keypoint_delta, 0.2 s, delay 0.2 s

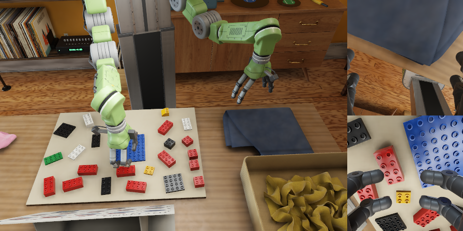R -178 748 556, 7 100 -1, 18 0 98, 42, tips 18 -32 135, 18 25 130, -18 25 130, -18 -25 130. L 290 681 803, 0 100 0, -90 0 -43, 126, tips 18 74 147, 18 -74 147, -18 -74 147, -18 74 147. Base. Camera 824, -2 71 71, 100 2 0

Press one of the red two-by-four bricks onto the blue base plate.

R499515474501501507469501499t500506496i500501500m500501500r500499500 L500500500 B500500500
